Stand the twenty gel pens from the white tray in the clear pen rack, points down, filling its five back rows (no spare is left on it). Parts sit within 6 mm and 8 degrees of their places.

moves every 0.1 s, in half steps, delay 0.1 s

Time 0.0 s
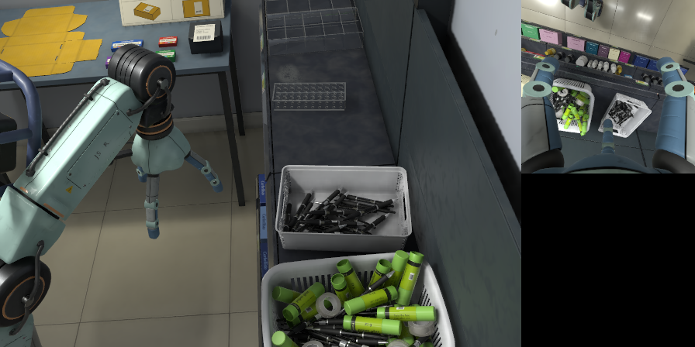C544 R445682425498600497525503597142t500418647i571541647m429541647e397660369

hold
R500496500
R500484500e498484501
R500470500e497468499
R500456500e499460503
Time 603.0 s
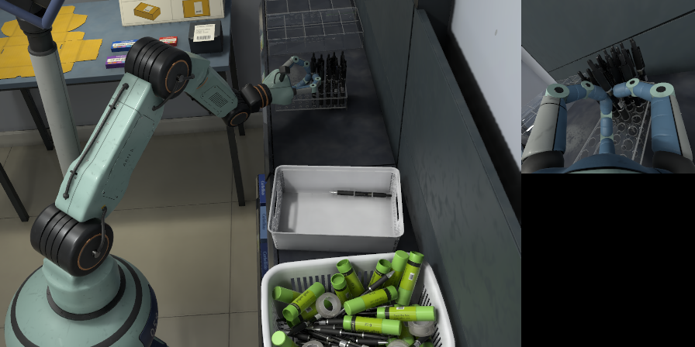C544 R516727576586501551528584453007t500489630i515508633m493501630e435661493

R500494500t500496500i504502500m496502500
R500492500t500492501i505503499m491507501
R500494500t500492502i505503499m490508502
R500496500t500495502i503502500m493507502
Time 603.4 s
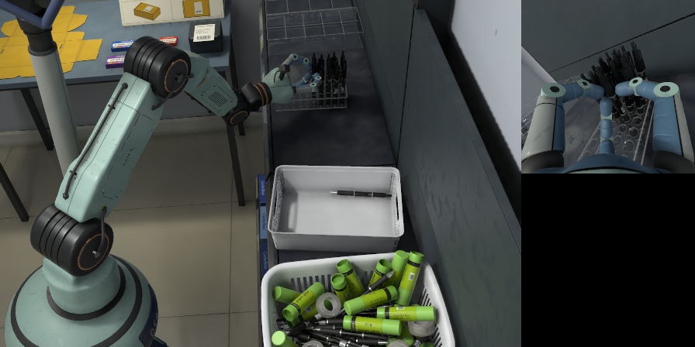C544 R516726576586500551528584453021t500482631i519511632m486506630e435661493

R500496500
Rt500499501m498503502
R500498500m498503502
R496500498
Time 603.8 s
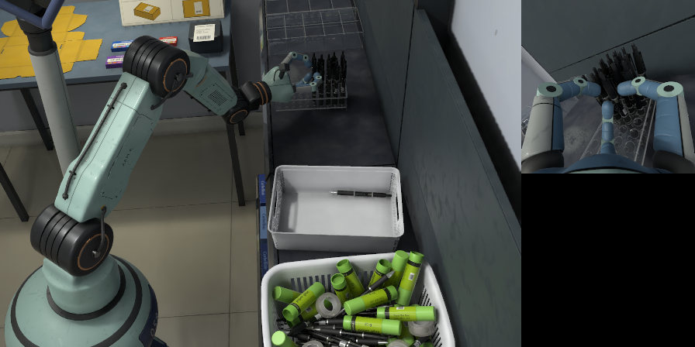C544 R516725576586500551528584453027t500479633i520512632m482510632e435660493

R491500493
R481498486500502502500i498499500m500501500
R476494477500506502500m500500499
R482488460502518502500m500499500
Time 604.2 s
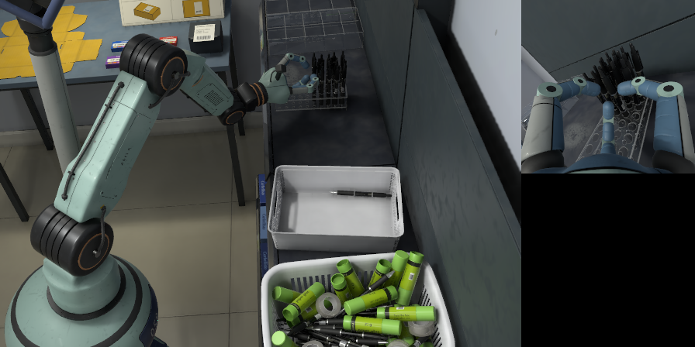C544 R512724573587501550526584452027t500479633i519511633m482511633e433657492

R492486443503532506500
R512484427505548511500
R527488412506564515500
R534490409510572521500
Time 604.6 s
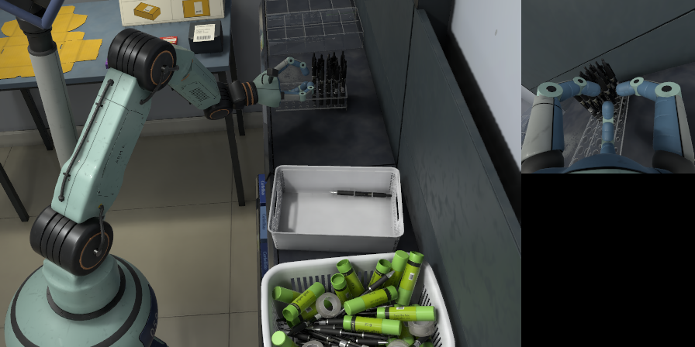C544 R514722556598507519503587451026t500479633i518511633m482510633e429654491

R536492407513574528500
R536492409519572532500
R536492411522572535500
R537492413528568539500
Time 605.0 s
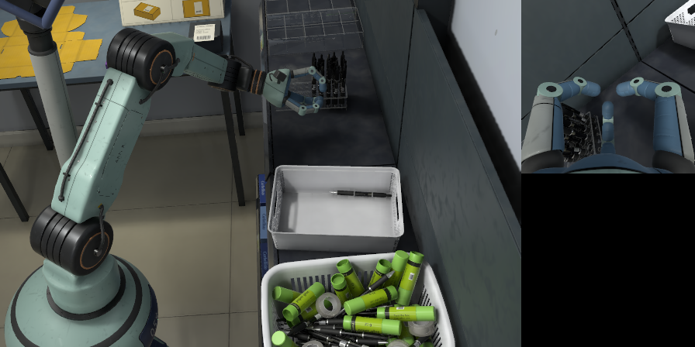C544 R521721535590530470461588472026t500479633i518511633m482510633e430654490

R535494415534564542500
R535494415540560544500
R535494417544556545500
R535494415548552543500
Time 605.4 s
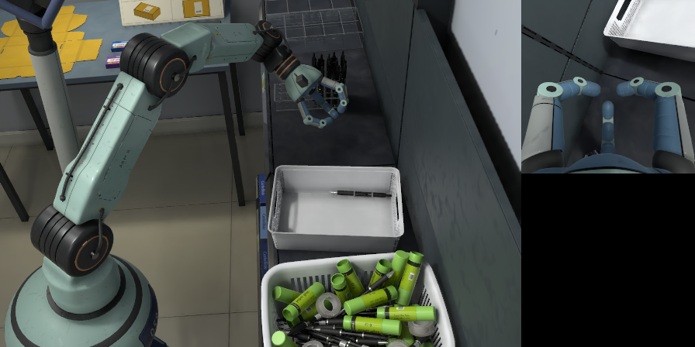C544 R527721516556567451433571520026t500479633i518511633m482510633e439655483

R535496413550546543500
R535496413554542544500
R535496415556538542500
R533492421555532536500
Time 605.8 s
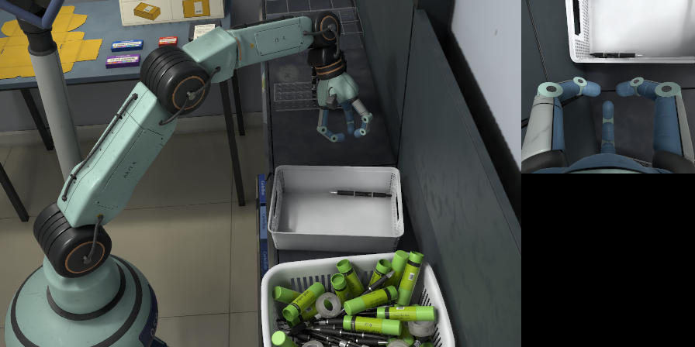C544 R533721498516595472430531564026t500479633i518511633m482510633e450656469

R527492434547524527500
R519492454536516518500
R511496471523510510500
R505498488
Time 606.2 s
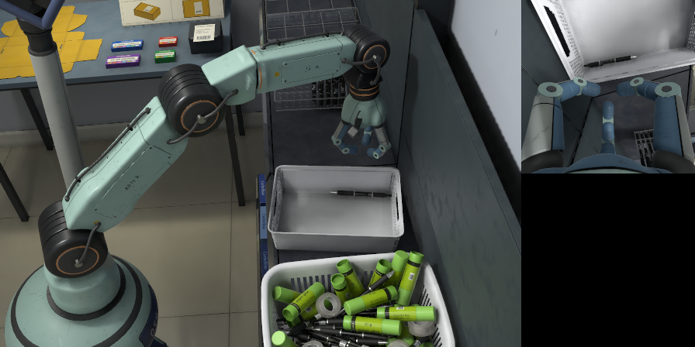C544 R537719488500600499436501577026t500479633i518511633m482510633e456657458

hold
R500500502500500500500
hold
Rt500494500i505502500m495503500
Rt500487503i515508508m485509507
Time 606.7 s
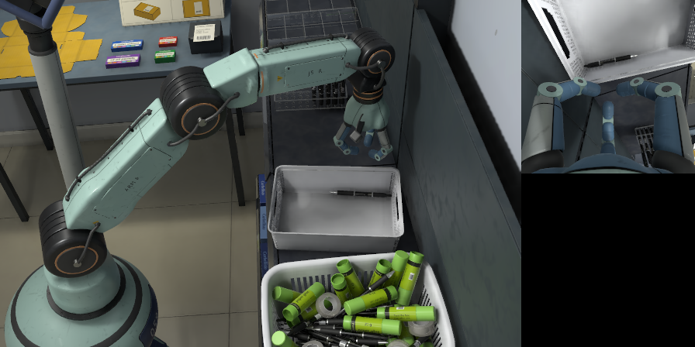C544 R537719488500600500437500578026t500479633i518511633m482510633e456657458

Rt500480511i521512512m479512512
Rt500469513i531518513m469518513
Rt500463510i530518507m470518507
Rt500459504i531518503m469518503
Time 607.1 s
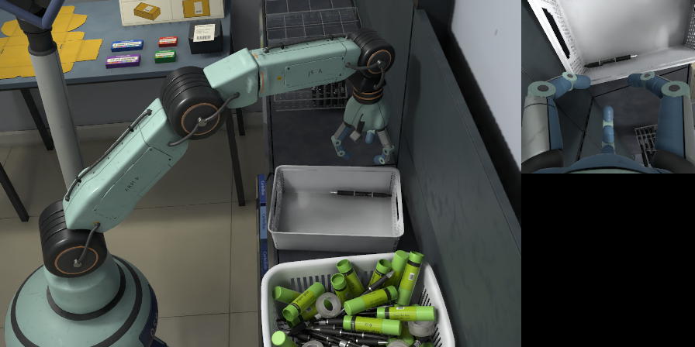C544 R537719488500600500437500578083t500452645i544525646m456525646e456657458

Ri522513500m478513500
Rt500485499
Rm496502499
hold
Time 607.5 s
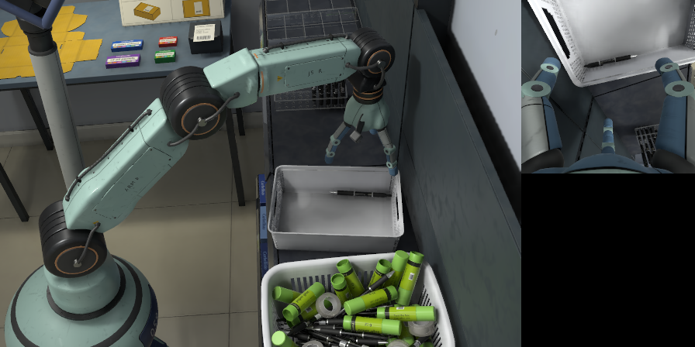C544 R537719488500600500437500578142t500418647i571541647m429541647e456657458

R498502498t500505500i496498500m504498500
R497504492t500506500i495497500m504498500
R496508481498500502500m504498500
R492516463494500503500t500504500i497498500m503498500
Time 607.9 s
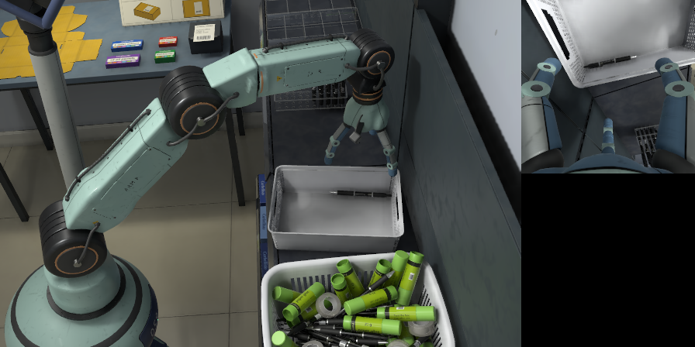C544 R537720487500600500437500578138t500423647i567539647m433539647e456656457

R490524447492500503500i497498500m503498500
R486524440492500503500t500503500i497498500m503498500
R486524442490500503500t500502500
R489520455492500503500t500502501i496498501m504498501
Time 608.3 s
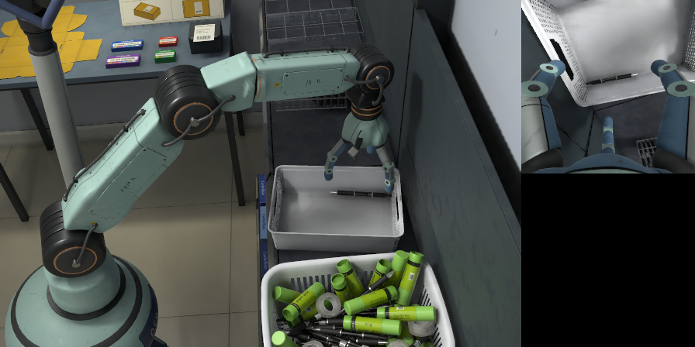C544 R534725475497600494437503578130t500427647i563536647m437537647e454653453

R493514471t500501500i499500500m501500500
R496512485498500502500t500502501i496498501m504498501
R498518496t500500499i501501499m499500499
R500532500t500503500i496497500m504497500
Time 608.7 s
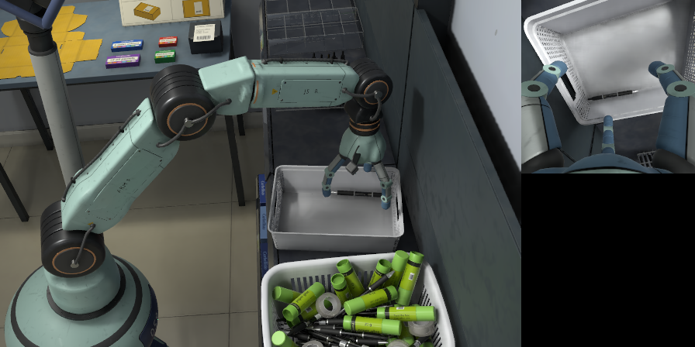C544 R533728470496599491437505577125t500429648i561535648m439535648e453652451

R500544502t500499499i502501499m498501499
R500552500
R500552500
R500544500
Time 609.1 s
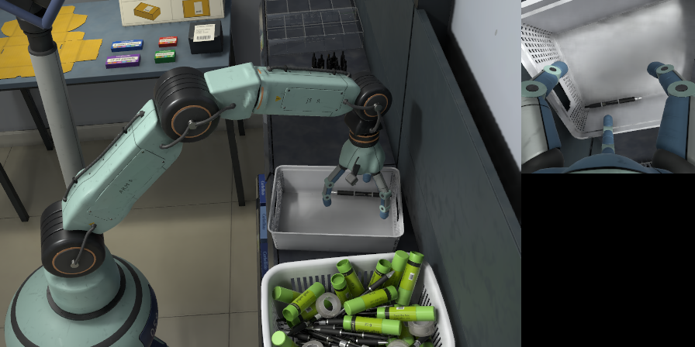C544 R533738470496599490437505577126t500428647i561535647m439535647e455654452

R500532500
R500520500
R500510500
R500508500
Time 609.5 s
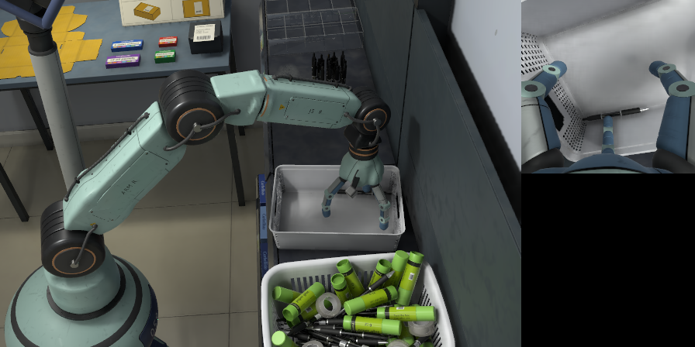C544 R533744470496600491437505577128t500428647i562536647m438536647e456655452

hold
R500506502
hold
hold
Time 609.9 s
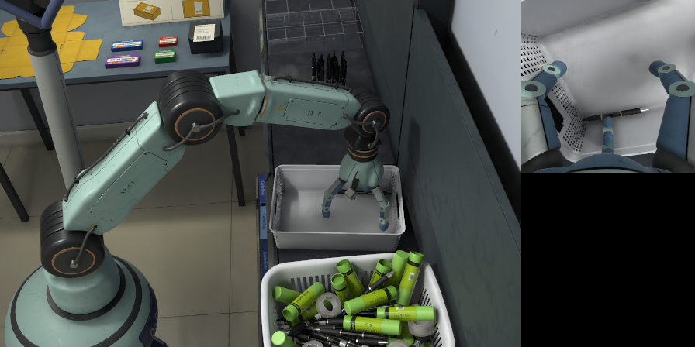C544 R533744470497600492437504578128t500428647i562536647m437537646e456655452

R500504500
R498502498m502499501
R497502492
R496500485
R494500481
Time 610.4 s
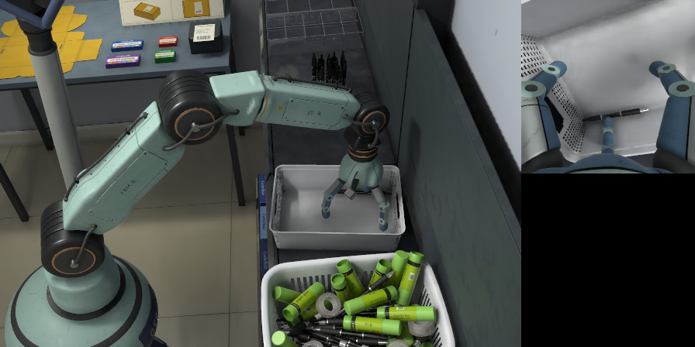C544 R532744469496600492437504578129t500428647i562536647m436537646e455654451

R494502479m504498501
R493502475
R493500475
R495498475m500501500
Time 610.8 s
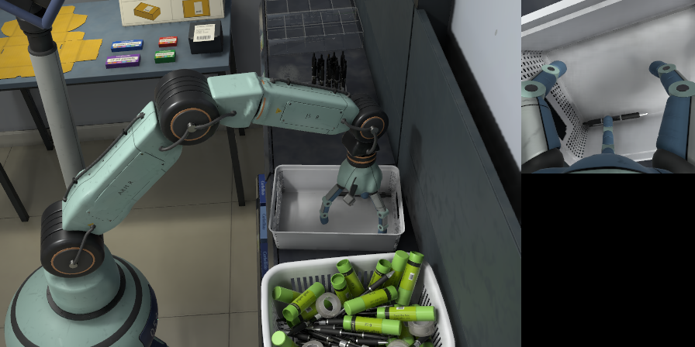C544 R531744464496600491437505578127t500428647i562536647m439535647e454653449

R495498475m499501499
R496492479
R496486485
R497484492m499500500
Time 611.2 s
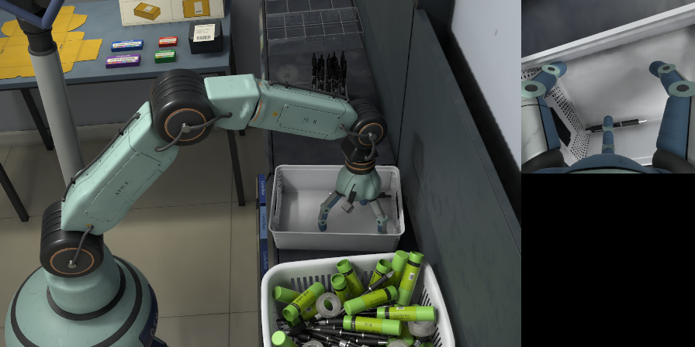C544 R530743459496599491437505577127t500428647i562536647m438536646e453651447

R498486498
R500492500
hold
hold
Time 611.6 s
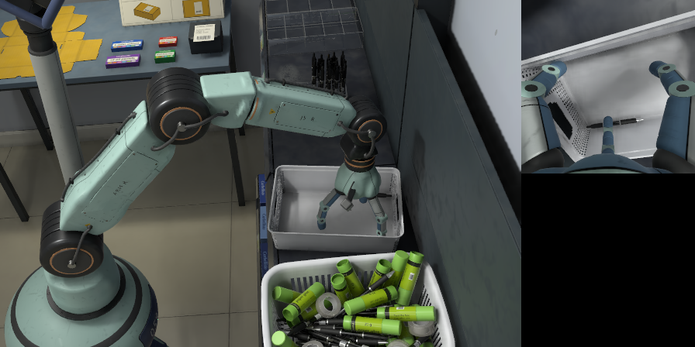C544 R530740459496599491437505577128t500428647i562536647m438536647e452650447

Rt500505500i496498500m504498500
R500498500t500512500i490494500m511494500
R500496500t500512500i490494500
R500494500i490494500m510494500
R500492500t500504500i490494500m511494500
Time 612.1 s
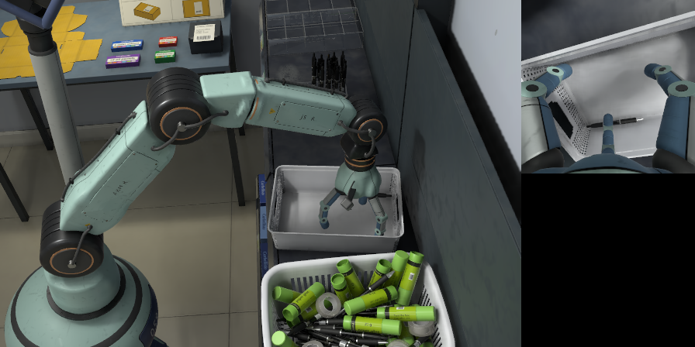C544 R530740459496599490437505577106t500439647i553531647m447531647e452650447

R500490500t500503500i490494500m511494500
R500488500t500505500i490494500m511494500
R500484500t500508500i490494497m510494496
R500480500t500509500i490494493m510494492
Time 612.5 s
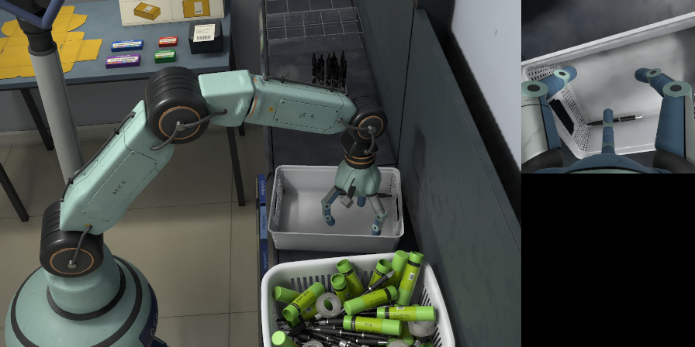C544 R530737458496599490437505577085t500444647i542524647m459524646e451649447

R500478500t500509500i490494489m511493488
R500476502500498500500t500511497i489494489m511494490
R500474504500496500500t500512492i490494492m510494493
R499476510502490500500t500512489i490495496m509495497
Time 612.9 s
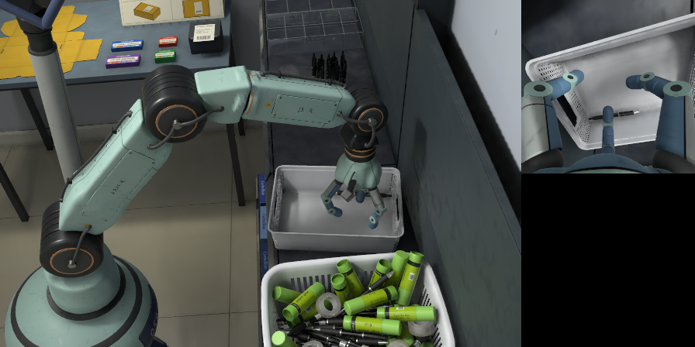C544 R530732459496599491436505577056t500456645i529516635m473516635e450648446

R500478516502484500500t500512489i492496499
R500482522502478500500t500510493m504497500
R497484528504474502500t500508497i497498500
R497484530504472502500t500506499
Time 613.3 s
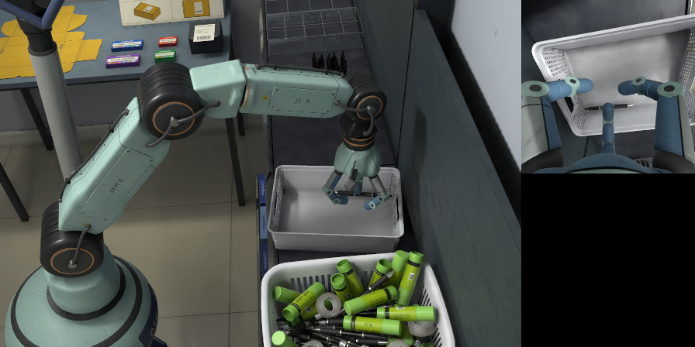C544 R529728463497600492426503568034t500471633i520512633m480511633e449647448

R499486530504470500500t500505500m501500500
R497486532506468501500t500502500
R497486532506470501500t500503500
R497486530504470500500
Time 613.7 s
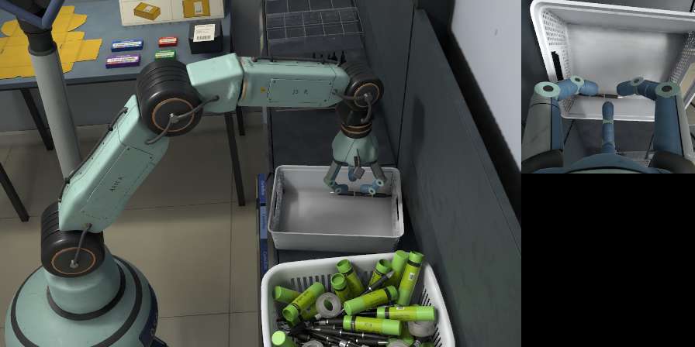C544 R529725470498600495413501549029t500476633i519511633m481511633e448647450

R497486530504470500500
R497486530504470498500
R499486530504470498500
R497486528504474500500
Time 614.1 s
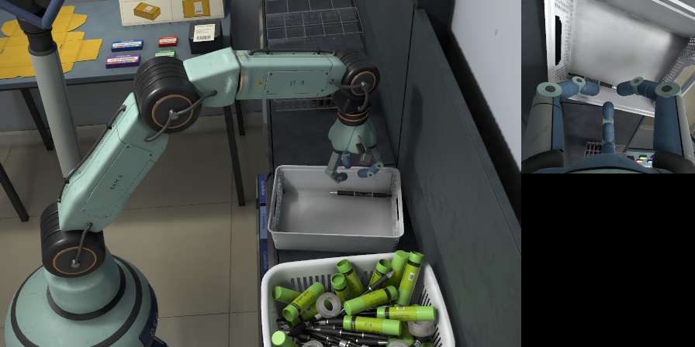C544 R528721476500600497404500528028t500478633i519511633m481511633e447647451

R497490524504478500500
R498492516504484500500
R499494510502490500500
hold
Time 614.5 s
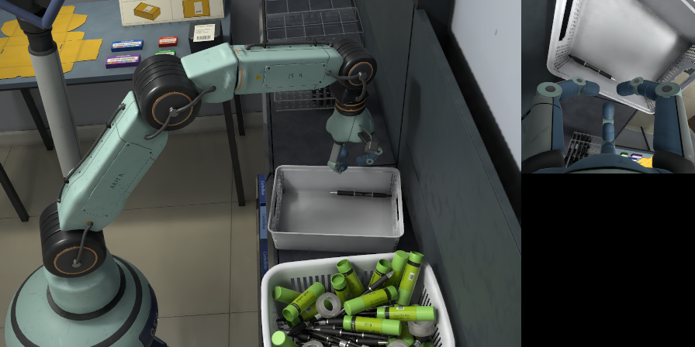C544 R528719481499600500401499513028t500478633i519511633m481511633e447647452

R500500502500498500500
hold
hold
Rt500494500i505503500m495503500
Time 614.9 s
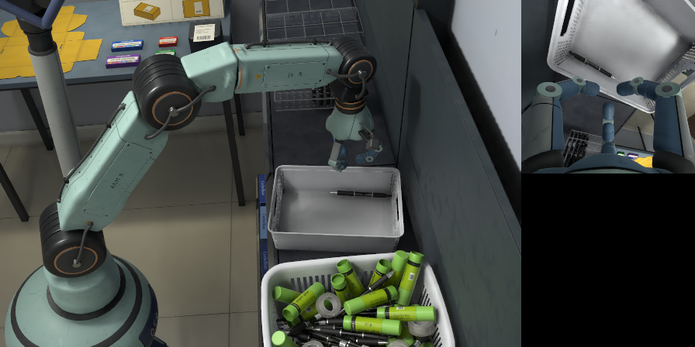C544 R528719481500600500401500512028t500478633i519511633m481511633e447647452

Rt500488503i516509509m485509509
Rt500480511i523514513m477513513
Rt500468513i528516511m472516511
Rt500465509i531518506m468518506
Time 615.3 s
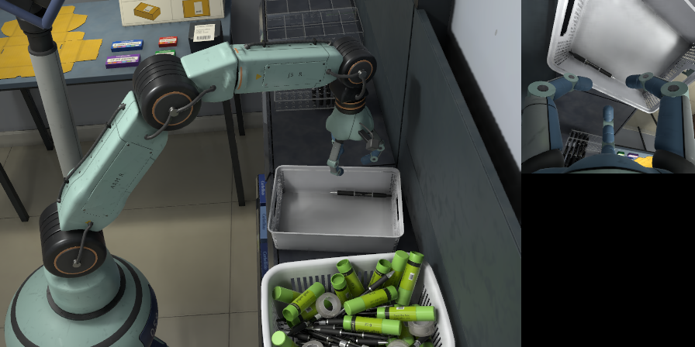C544 R528719481500600500401500512074t500457643i540523645m460523645e447647452

Rt500461504i527515503m473516503
hold
Ri509505500m491505500
Ri506504499m494503499
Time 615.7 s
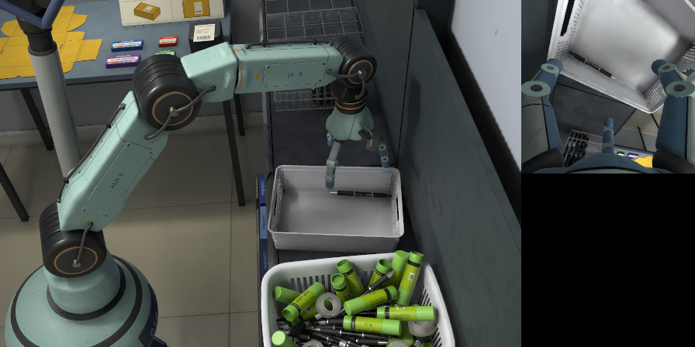C544 R528719481500600500401500512142t500419647i567539648m432539647e447647452

Rt500501500i501501499m499500499
R493504491500510500500t500509499i497498499m503498499
R484508478498522500500t500507500i496498500
R468514458496542500500i496498500m504498500
R454522441496560498500t500501500i499499500
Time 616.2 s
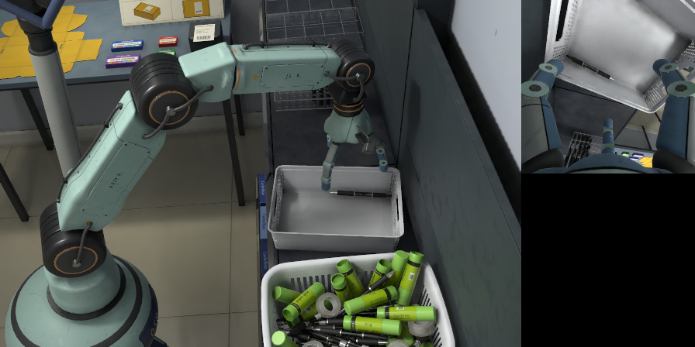C544 R525721478500600499403500523134t500426647i566538647m435538647e444644450

R456520443496558498500t500502501i495497502m505497502
R466516458498542500500t500502500i498499500m502499500
R482516478498524500500t500502501i495497501m505497501
R495522491t500498499i502501499m498501499
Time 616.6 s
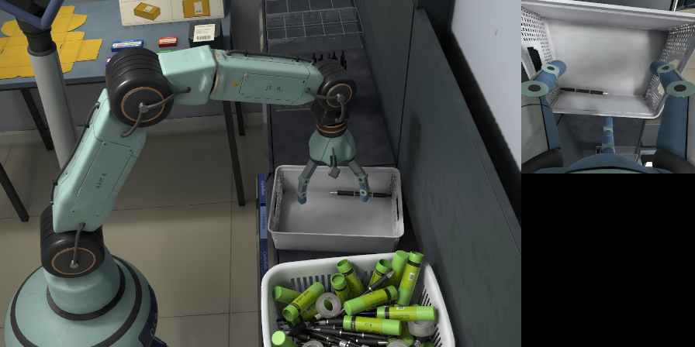C544 R517725467500600497418502557127t500428647i562536648m438536648e437638446

R500534498t500501500i498499500m502499500
R500552500t500499499i502501499m498501499
R500562502t500503500i497498500m504498500
R500564502t500500499i501501499m499501499
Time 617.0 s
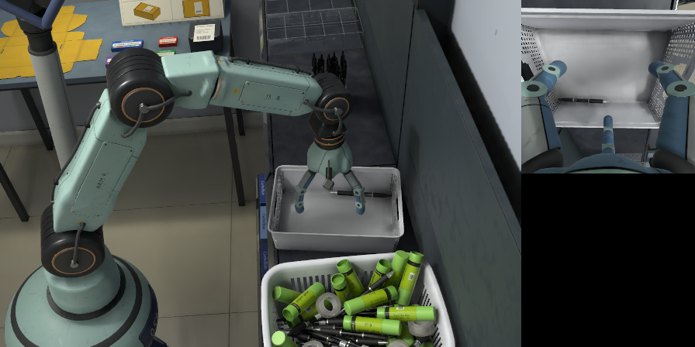C544 R517734467500600496419502559126t500428647i561535647m439535647e440640447

R500558500
R500550500t500499500
R500534502
R500520504
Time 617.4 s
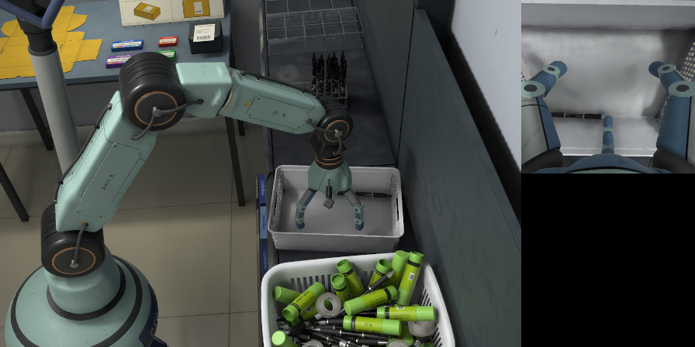C544 R517745467500600496419502559127t500428646i562536647m439536646e443643448

R499508506m499500500
R501502510
R501500512
R503500512
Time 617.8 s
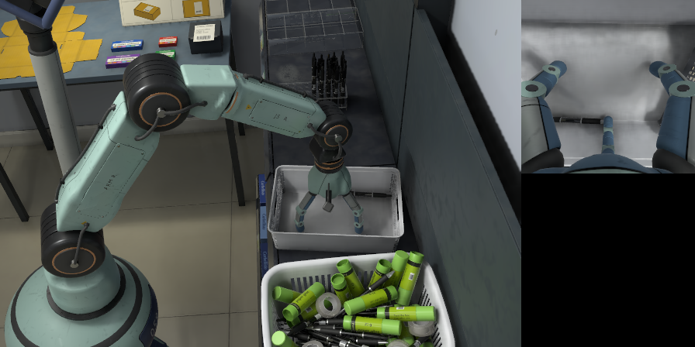C544 R517747469500600496419502559128t500428647i562536647m438536646e444644449

R501498508
hold
R500494500
R500488498
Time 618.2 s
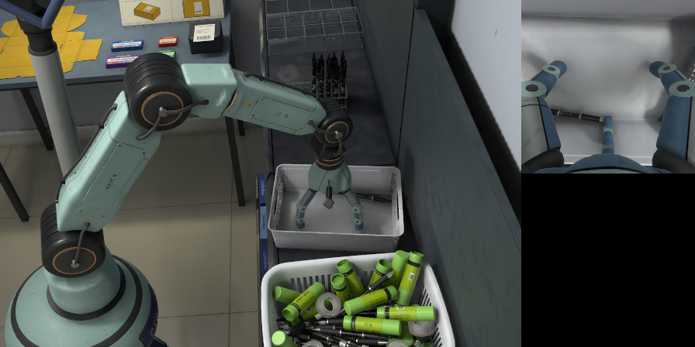C544 R517747470500600496419502559128t500428647i562536647m438536646e444644449

R500484498
R500486498
R500490498
hold
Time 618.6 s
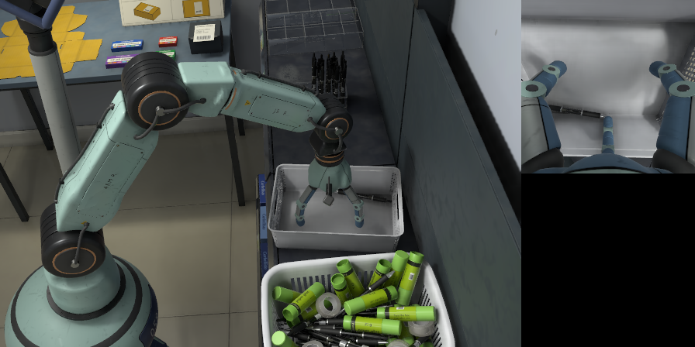C544 R517744470500600496419502559128t500428647i562536647m438536646e443643449

hold
R504498500500510500500
R510494501500522500500
R518490502500540502500
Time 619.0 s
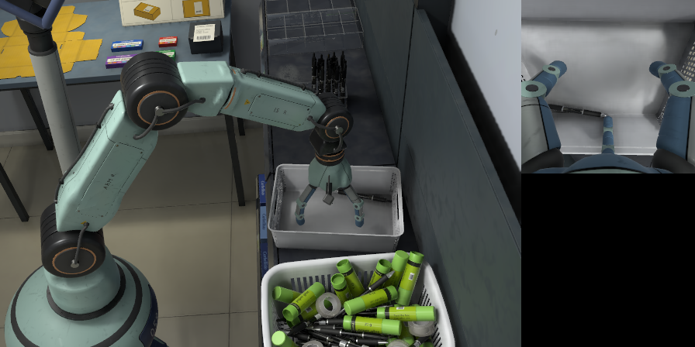C544 R518743470500600496422502563128t500428647i562536647m438536646e444643449

R524488503498556502500
R529488507498566500500
R533490514498572500500
R534494520498574502500
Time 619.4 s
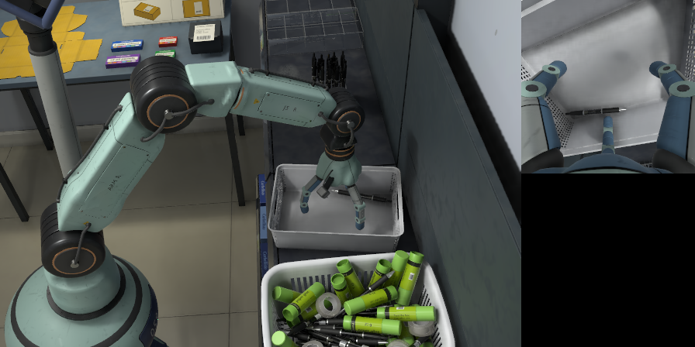C544 R523740471497600496456502590128t500428647i562536647m438536646e449647450

R534502524500572502500
R528508523500560500500
R520512520498546500500
R511512511500528500500
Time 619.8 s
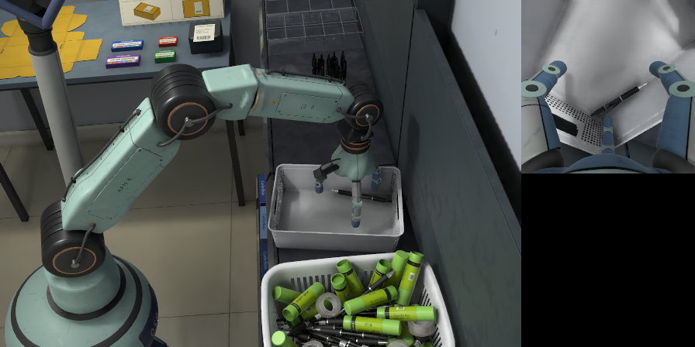C544 R530741476494600497503503600128t500428647i562536647m438536646e455654453

R506512505500512500500
R502512502500504500500
R500512502
R500514500
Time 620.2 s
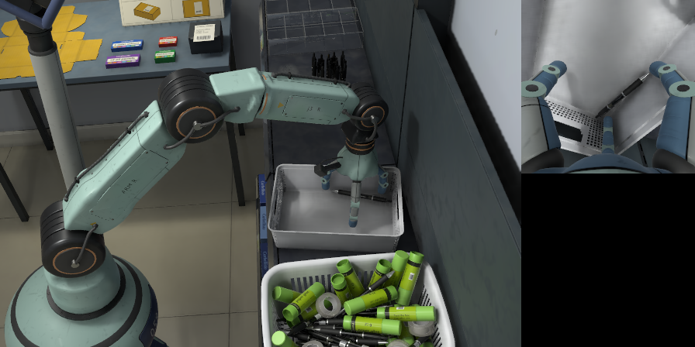C544 R531744477493600497513504599128t500428647i562536647m438536646e456656453

R498516498
R495512493500506500500
R489504491500516500500
R479500486500524498500
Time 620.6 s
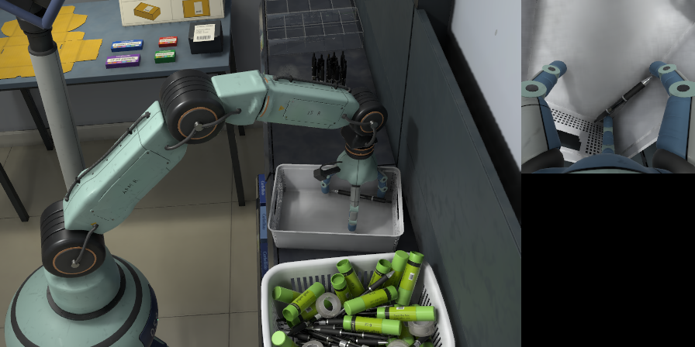C544 R530747476493600497516504599128t500428647i562536647m438536646e456655453

R472498481500530498500
R468500479500526500500
R468500479500516502500
R468500480
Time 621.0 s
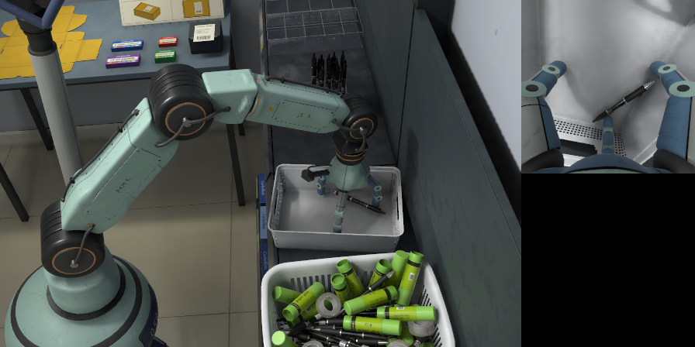C544 R524747472494600499534503594128t500428647i562536647m438536646e451650450

R470498483
R479490488500500500500
R490484495
R498484498
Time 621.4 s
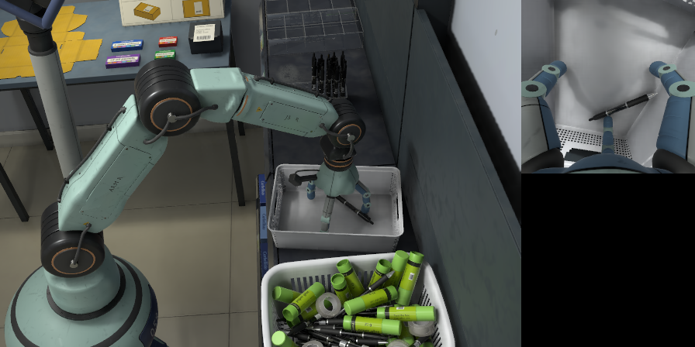C544 R518745469493600499536503593128t500428647i562536647m438536646e447646448

R500484500
R500488500
hold
hold
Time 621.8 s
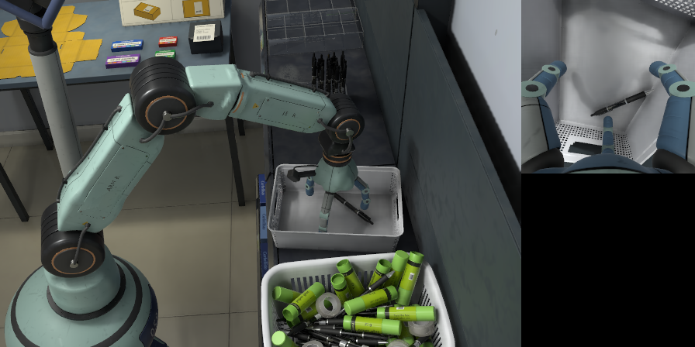C544 R518742469493600499536504593128t500428647i562536647m438536646e446645448

hold
Rt500512500i490494500m511494500
R500496500
R500492500t500511500i490494500m511494500
R500488500t500505500i490494500m511494500
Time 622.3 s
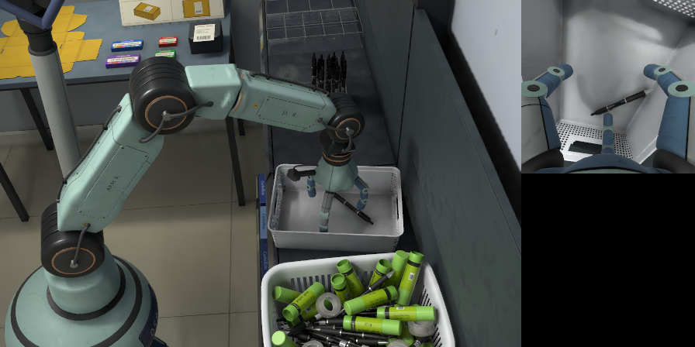C544 R518741469493600499536504593105t500439647i553531646m448530646e446645448

R500484500t500503500i489494500m511494500
R500478500t500504500i490494500m511494500
R500472500t500506500i490494498m510494497
R500466500t500509500i490494494m510494493
